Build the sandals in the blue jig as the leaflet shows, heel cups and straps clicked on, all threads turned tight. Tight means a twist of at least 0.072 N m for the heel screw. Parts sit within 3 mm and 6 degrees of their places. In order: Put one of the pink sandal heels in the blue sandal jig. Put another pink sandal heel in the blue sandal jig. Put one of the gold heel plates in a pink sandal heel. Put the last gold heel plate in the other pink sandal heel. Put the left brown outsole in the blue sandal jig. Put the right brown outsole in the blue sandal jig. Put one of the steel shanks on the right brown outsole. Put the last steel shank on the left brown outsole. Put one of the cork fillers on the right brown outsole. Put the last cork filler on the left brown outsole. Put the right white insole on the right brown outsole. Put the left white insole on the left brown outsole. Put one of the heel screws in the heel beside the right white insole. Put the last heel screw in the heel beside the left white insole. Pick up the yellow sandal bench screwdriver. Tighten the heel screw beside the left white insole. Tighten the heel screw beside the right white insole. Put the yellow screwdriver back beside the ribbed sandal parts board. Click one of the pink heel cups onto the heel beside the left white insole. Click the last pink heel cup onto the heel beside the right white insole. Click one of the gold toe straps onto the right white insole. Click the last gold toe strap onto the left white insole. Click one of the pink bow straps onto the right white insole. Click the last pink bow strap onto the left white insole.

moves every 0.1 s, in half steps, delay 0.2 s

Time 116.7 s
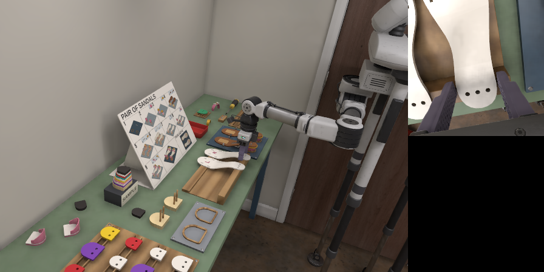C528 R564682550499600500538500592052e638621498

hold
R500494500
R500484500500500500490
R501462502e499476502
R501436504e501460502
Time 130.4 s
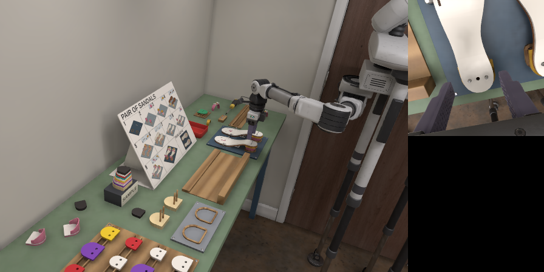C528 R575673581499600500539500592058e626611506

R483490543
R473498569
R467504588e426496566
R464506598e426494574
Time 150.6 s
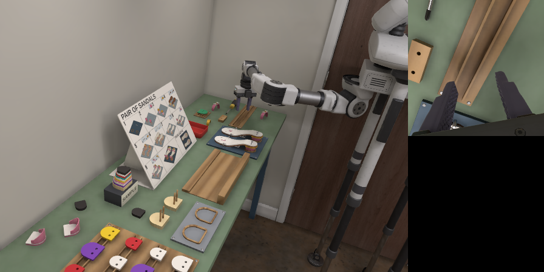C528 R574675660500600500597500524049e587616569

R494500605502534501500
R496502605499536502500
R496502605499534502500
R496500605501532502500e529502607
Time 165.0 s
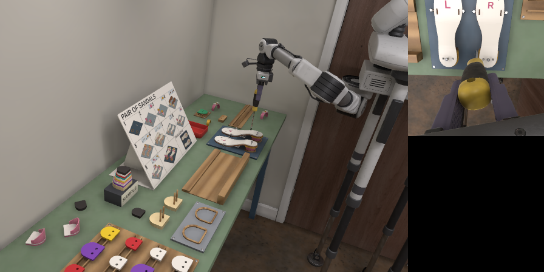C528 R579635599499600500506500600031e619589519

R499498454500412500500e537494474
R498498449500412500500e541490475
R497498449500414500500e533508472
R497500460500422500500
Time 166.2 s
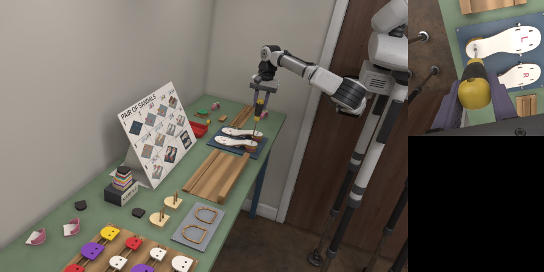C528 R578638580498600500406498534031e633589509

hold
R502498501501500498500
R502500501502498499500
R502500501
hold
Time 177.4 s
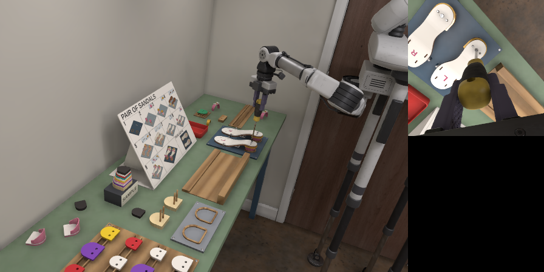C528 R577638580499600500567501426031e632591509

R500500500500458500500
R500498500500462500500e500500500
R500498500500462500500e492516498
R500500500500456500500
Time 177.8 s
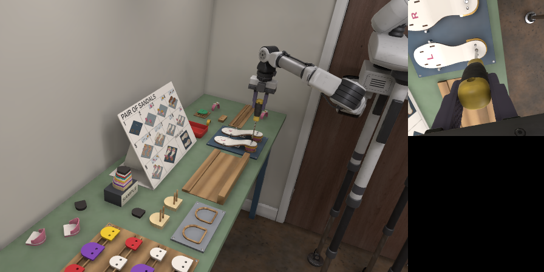C528 R577638580499600500594501467031e633589509

R500500500500430500500e500500500
R501500498500400500500e502496501
R501500498500384500500e502498499
R501500498500382500500e504494501
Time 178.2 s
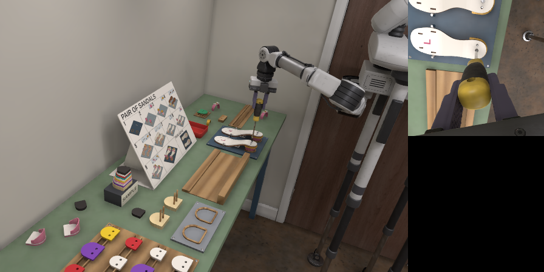C528 R577638580499600500600501504031e632591509

R501500498500382500500e500500500
R501498498500382500500e502496501
R502498501500382500500e498502499
R502500501500382500500e500500500
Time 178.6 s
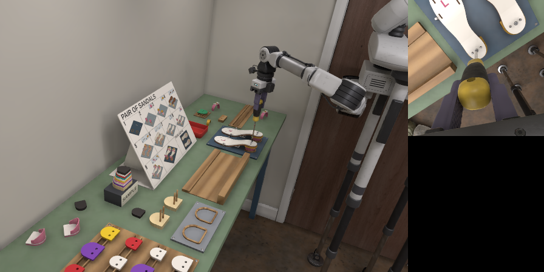C528 R578638579499600500563501578031e633590508

R502500501500382500500e500502500
R502500501500382500500e498504499
R500500500500382500500e502498499
R500500500500382500500e504492501
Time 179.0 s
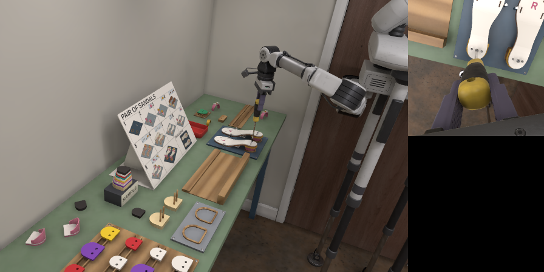C528 R578638579499600500481500598031e633590508

R501498502500382500500e498504499
R501498502500390500500
R500500500500428500500
hold
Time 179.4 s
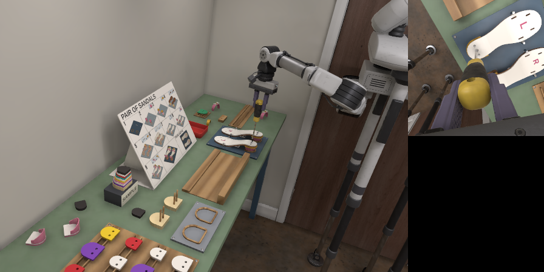C528 R578638580499600500413499550031e633590509

R500500500
hold
hold
R500508500502510501500
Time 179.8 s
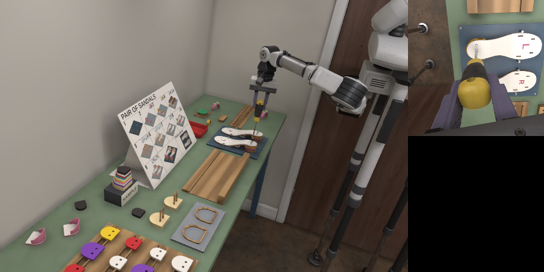C528 R578638580499600500402499520031e633588509

R501514498501528502500
R501512498501564502500
R500504500500596500500
R498504501500614500500e476552495
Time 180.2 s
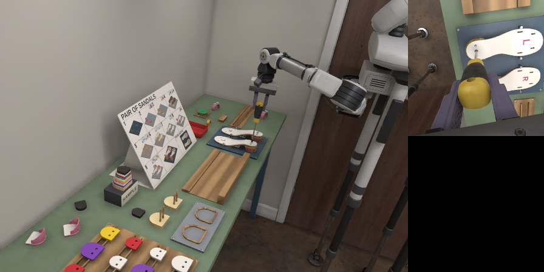C528 R578640579498600501406498534031e633590508

R498504501500618500500e480546496
R500504500500618500500e494516498
R500504500500614500500e498506499
R500504500500588500500
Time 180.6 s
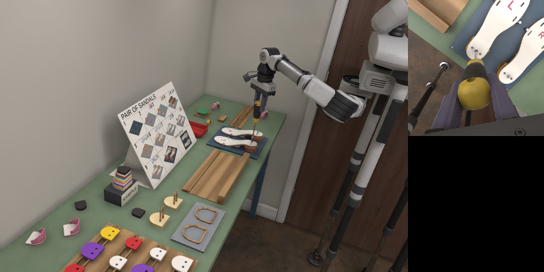C528 R578640579499600501460499592031e629600507

R498504499500558500500e502496501
R498504499500542500500e508482500
R500504500500540500500
R499504502499540502500
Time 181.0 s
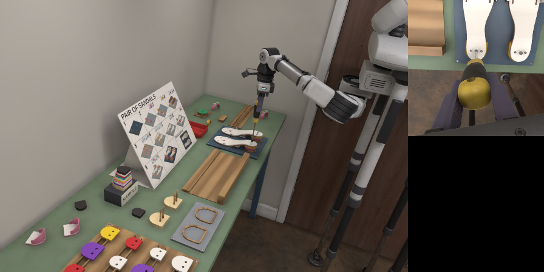C528 R578640579499600501516499599031e629601507

R499504502500544500500e494512500
R498504501500570500500e502492501
R499504502499600502500e500502500
R499504502499616502500e500500500
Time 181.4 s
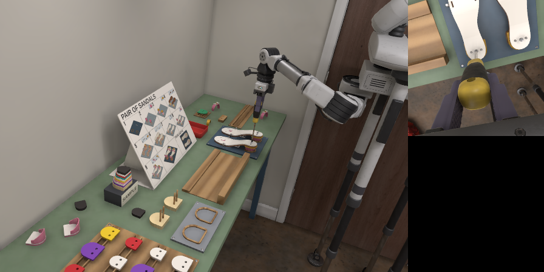C528 R578640579499600501547500588031e628601507

R498504501499614502500e498506499
R498504499500586500500
R498504501500558500500e499508498
R499504502499542502500e509484498
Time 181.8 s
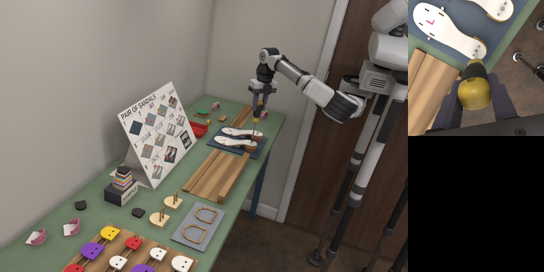C528 R578640579499600501596501529031e628601507

R500504500499540502500e511480499
R500504500499540502500
R498504501500544500500
R498504501500570500500e500500500
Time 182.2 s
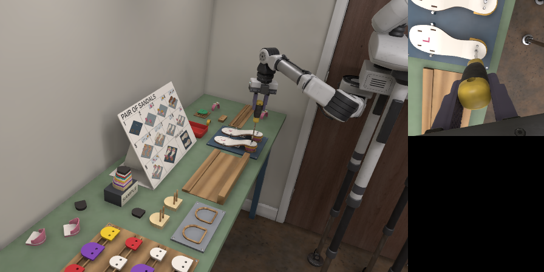C528 R578640580499600501600501497031e629599507

R499504502499600502500e500500500
R500504500501614502500e504496499
R499504502499612502500e500500500
R499504502499586502500
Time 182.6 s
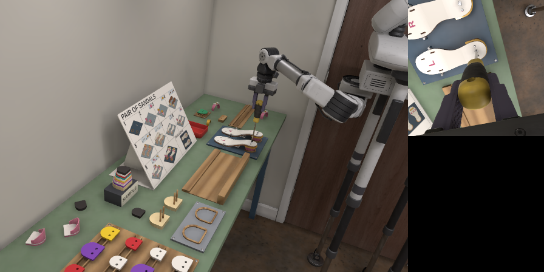C528 R578640580499600501583501444031e628600507

R499504502499558502500e494516498
R498504499502544501500e501506498
R500504500502540501500e509486498
R499504502501540502500e509486498
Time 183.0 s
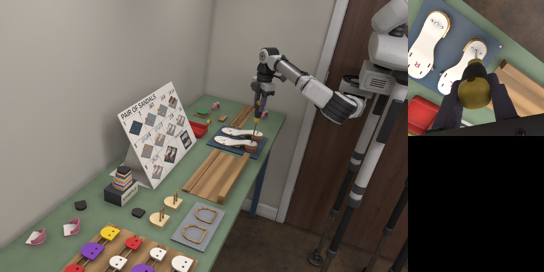C528 R578640580499600500540501408031e627602507

R499504502499546502500
R499504502499572502500e498508499
R500504500502590501500e502500501
R500496500502560501500
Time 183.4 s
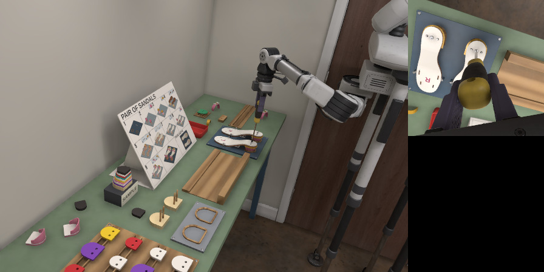C528 R578640580499600500507500400031e628600507

R499490502502512501500
R499490502500480500500e506482502
R500494500499466502500e508478502
R500498500500462500500
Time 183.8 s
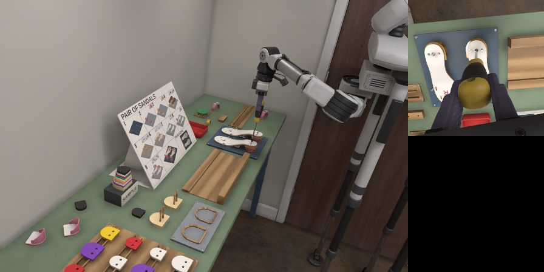C528 R578639580499600501477501403031e629600507

R498500499500462500500
R498500499500460500500e510480503
R500500500500456500500
R501498498500430500500e508486500
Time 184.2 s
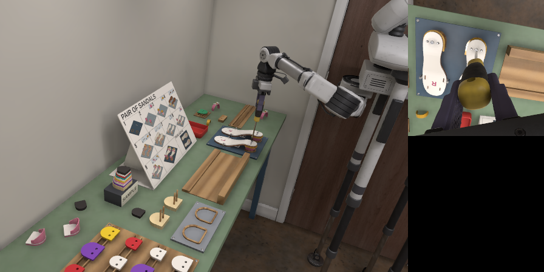C528 R578639580498600501504501400031e630596508

R499498498500400500500e511474503
R498500499501384498500e508482502
R500500500501382498500
R500500500500382500500e499504498
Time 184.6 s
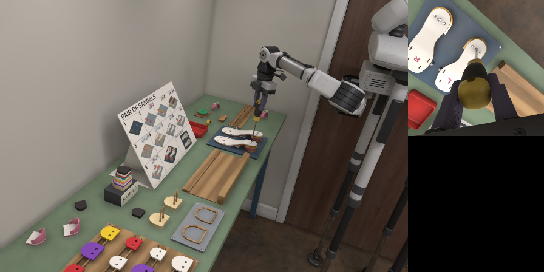C528 R578638580498600500559501419031e632592508

R501498498500382500500e499506498
R499500498500382500500e499506498
R499500498501382498500
R500500500501382498500e502496501
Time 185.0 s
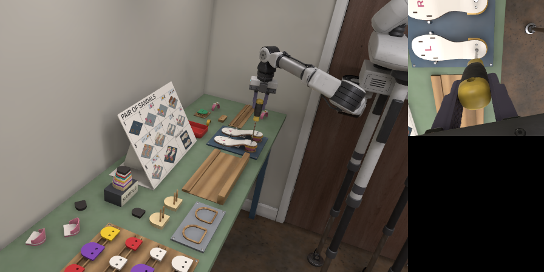C528 R578638580498600501600502492031e632591508

R502500501500382500500e499506498
R502500499500382500500e502500499
R501498498500382500500e501504498
R501498498501382498500e502500499
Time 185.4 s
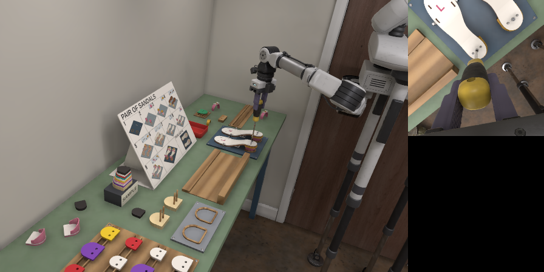C528 R578639579498600501563501578031e633590508

R500500500502382499500e501504498
R502500501500382500500e501502498
R502500501500382500500e500500500
R501500502500382500500e501492502
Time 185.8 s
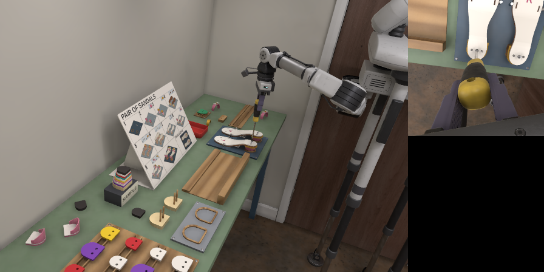C528 R578638579499600501492499600031e633591508

R501500502501386498500e496508499
R500500500500412500500e496508499
R500500500500442500500
R500498500500458500500
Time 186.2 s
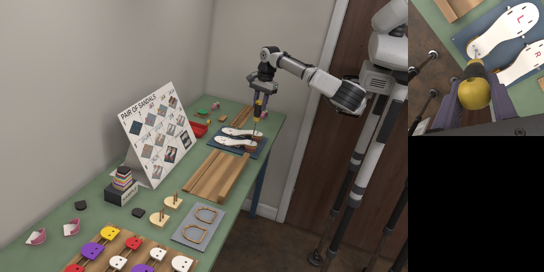C528 R578639580499600501421499561031e633591508

R500498500502462501500
R500500500500462500500e502500499
R502500501500464500500e492516498
R500500500500476500500
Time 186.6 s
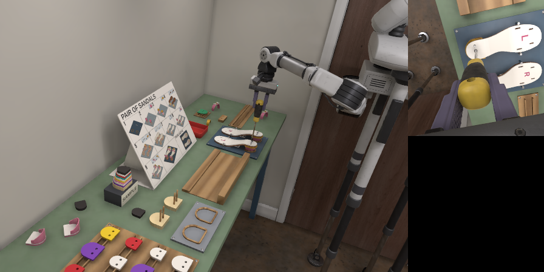C528 R578638579498600501406498533031e633589508

hold
R500500500
hold
hold
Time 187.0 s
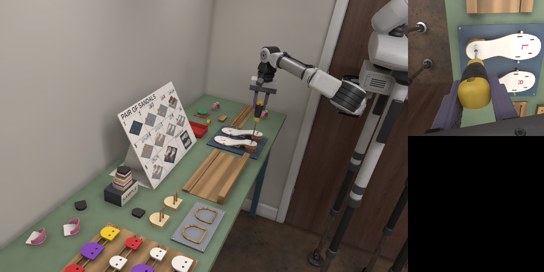C528 R578639579498600501402498519031e633591508

R501498502
hold
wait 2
R500508500499514498500
R500514500499530498500
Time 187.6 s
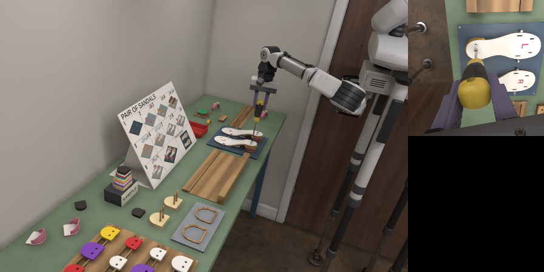C528 R578638580498600501402498519031e633591508

R500512500500564500500
R500506500500598500500
R500504500501614498500e483544495
R498504499501618498500e497512497
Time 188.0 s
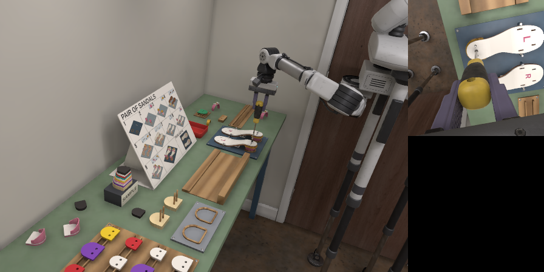C528 R578640580499600500409499542031e631595508

R501504498501618498500e499508498
R501504498500618500500e502500499
R498504499501618498500e498504499
R498504499501612498500e502494501
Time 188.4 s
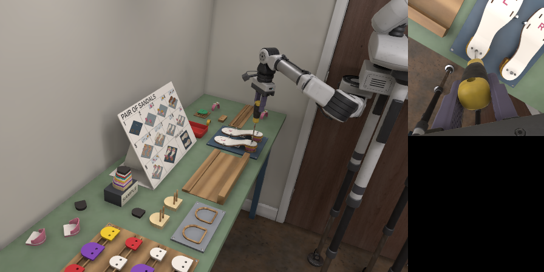C528 R578640580499600500471499596031e628600507

R500504500500586500500e499498502
R500504500500558500500
R500504500500544500500
R500504500500540500500e499498502
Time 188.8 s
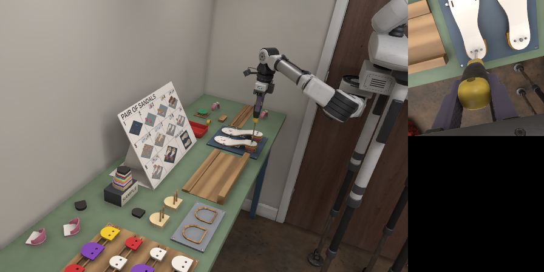C528 R578640579499600501546500589031e629600507

R500504500500540500500e508478502
R500504500500544500500e506484502
R499504502500570500500e496508501
R499504502500600500500e498502501
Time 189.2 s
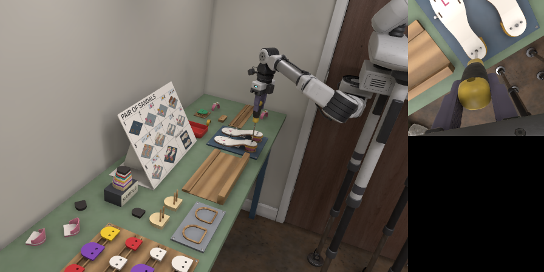C528 R578640580499600501571500571031e629600507

R499504502500614500500e496506501
R500504500500618500500e500500500
R499504502500618500500e496510499
R500504500500618500500e500500500
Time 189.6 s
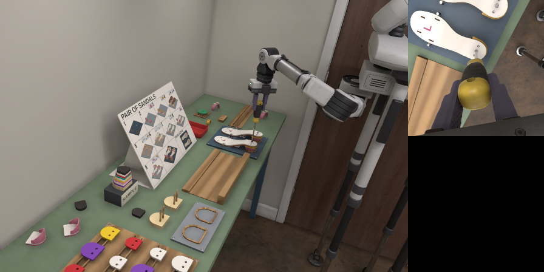C528 R578640580499600500599501514031e628600507

R499504502500618500500e498504499
R500504500502618501500e502498501
R500504500500618500500e498506499
R500504500502618501500e505498497
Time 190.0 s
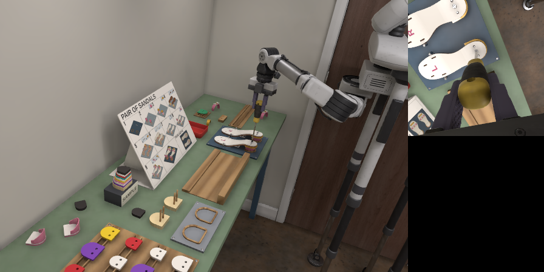C528 R578640580499600500575501434031e628600508

R502504501502618501500e500504500
R502504501502608501500e506492500
R500496500500564500500e506484502
R500490500500508500500e508478502
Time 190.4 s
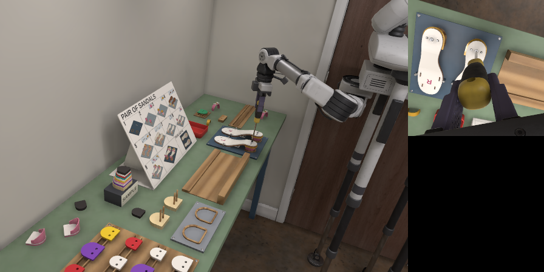C528 R578640580499600500500500400031e628600507

R498490499500448500500e510472503
R498494499500404500500e511472503
R498498499500386500500e515466505
R498500499500382500500
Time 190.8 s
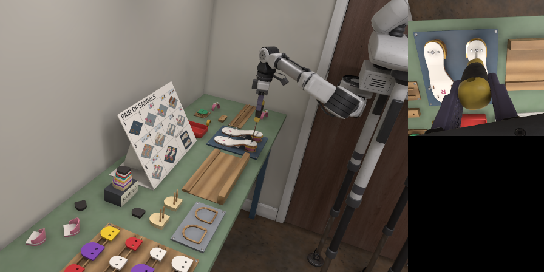C528 R578639580499600500488500401031e629596508

R501500498500382500500e507482504
R501500498500382500500e501502498
R498500499500382500500e500500500
R498500499500382500500e498504499
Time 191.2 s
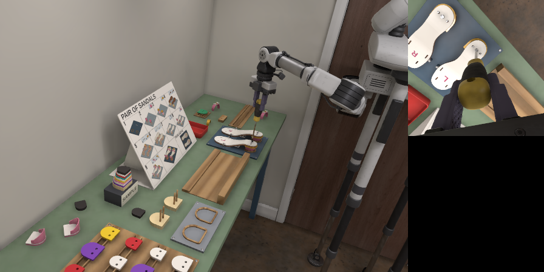C528 R578639580499600500567501425031e632590509

R501498498498382499500e500500500
R501498498499382498500e501502498
R501500498500382500500e500502500
R500500500500382500500e502500499
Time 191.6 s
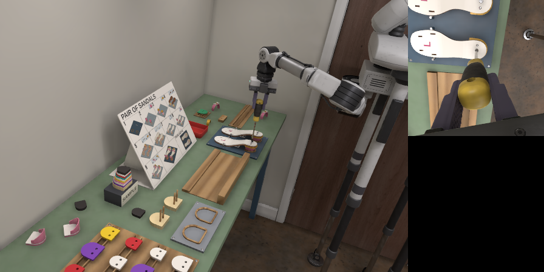C528 R578639580499600500600501502031e632591509

R502500501500382500500e498504499
R502500501500386500500
R500500500500414500500
R501498498500444500500e504492501
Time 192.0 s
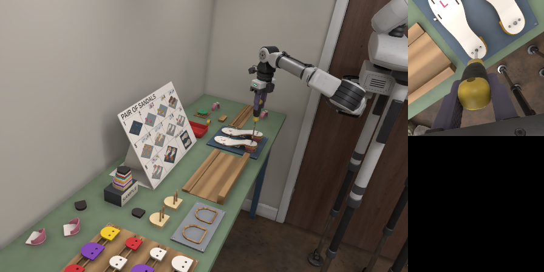C528 R578639580499600500563500578031e632591508

R501498498501458498500e495514496
R500500500501460498500e492516498
R500500500500460500500
R502500501499456502500
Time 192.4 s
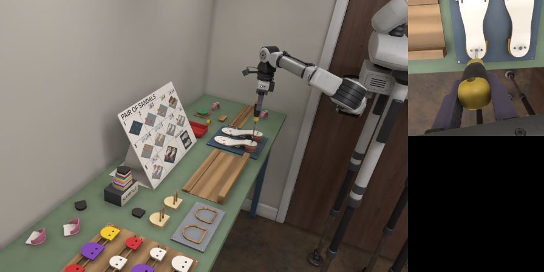C528 R578638579499600501518499598031e633590508

R502500501500430500500e500500500
R502500501499400498500e498502499
R500500500498386499500e498502501
R500498500500388500500e502496501
